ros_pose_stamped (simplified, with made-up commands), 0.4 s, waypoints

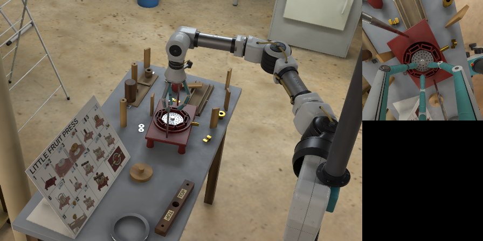R 615 -430 140, 0 0 -100, -65 76 0, 35, tips 0 -24 199, 21 12 200, -21 12 199. Base. Camera 103 976 1378, 24 -71 -66, -92 -37 7
pose: {position: {x: 0.6154, y: -0.4305, z: 0.1397}, orientation: {x: -0.347, y: 0.938, z: 0.000, w: 0.001}}
gripper: {position: 0.0353}
thumb: {thumb_x: 0.0000, thumb_y: -0.0239, thumb_z: 0.1991}
index: {index_x: 0.0207, index_y: 0.0122, index_z: 0.1996}
middle: {middle_x: -0.0211, middle_y: 0.0120, middle_z: 0.1995}
base: {forward: 0.0000, left: 0.0000, turn_left: 0.000}

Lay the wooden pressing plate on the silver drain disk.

pose: {position: {x: 0.6175, y: -0.3645, z: 0.2583}, orientation: {x: -0.348, y: 0.938, z: 0.000, w: -0.001}}
gripper: {position: 0.0356}
index: {index_x: 0.0206, index_y: 0.0124, index_z: 0.1995}
middle: {middle_x: -0.0216, middle_y: 0.0120, middle_z: 0.1994}
base: {forward: 0.0000, left: -0.0001, turn_left: 0.000}
